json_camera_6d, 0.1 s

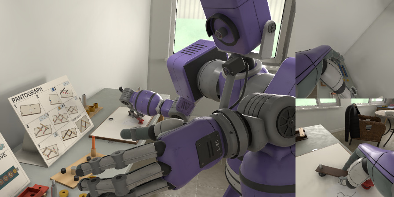R -65 94 1556, -29 64 71, 88 -11 46, 7, tips 15 31 124, 15 62 125, 6 44 64, -10 38 59. L -47 67 357, -93 14 35, 30 -26 92, 96, tips 15 12 123, 21 -106 124, 4 -106 125, -13 -107 122. Base. Camera 1422, 4 -95 -30
{"right": {"position": [-0.065, 0.094, 1.556], "rotation": [-0.372, -0.759, 0.534, 0.883, -0.112, 0.456], "gripper": 0.007, "thumb": [0.015, 0.031, 0.124], "index": [0.015, 0.062, 0.125], "middle": [0.006, 0.044, 0.064], "ring": [-0.010, 0.038, 0.059]}, "left": {"position": [-0.047, 0.067, 0.357], "rotation": [-0.218, -0.955, -0.199, 0.303, -0.260, 0.917], "gripper": 0.096, "thumb": [0.015, 0.012, 0.123], "index": [0.021, -0.106, 0.124], "middle": [0.004, -0.106, 0.125], "ring": [-0.013, -0.107, 0.122]}, "base": [0.000, 0.000, 0.000]}

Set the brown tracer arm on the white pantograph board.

{"right": {"position": [-0.066, 0.099, 1.558], "rotation": [-0.372, -0.759, 0.535, 0.883, -0.111, 0.456], "gripper": 0.000, "thumb": [0.017, 0.047, 0.119], "index": [0.018, 0.049, 0.121], "middle": [0.006, 0.044, 0.065], "ring": [-0.010, 0.038, 0.059]}, "left": {"position": [-0.047, 0.067, 0.357], "rotation": [-0.218, -0.955, -0.199, 0.303, -0.260, 0.917], "gripper": 0.096, "thumb": [0.015, 0.012, 0.123], "index": [0.021, -0.106, 0.124], "middle": [0.004, -0.106, 0.125], "ring": [-0.013, -0.107, 0.122]}, "base": [0.000, 0.000, 0.000]}
